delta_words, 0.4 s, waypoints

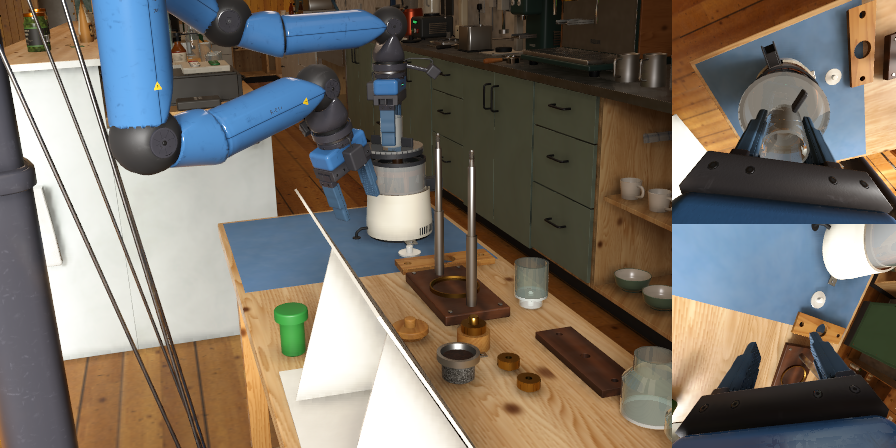R 17 374 1305, 25 94 23, 69 -34 64, 70. L 99 315 1566, 0 100 0, -27 0 -96, 46. Base. Camera 524, -2 30 95, 100 5 0

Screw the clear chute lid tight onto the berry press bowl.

R right 0 tipaway 0 L right 11 down 16 near 3 tipaway 0 close 6 B500500500
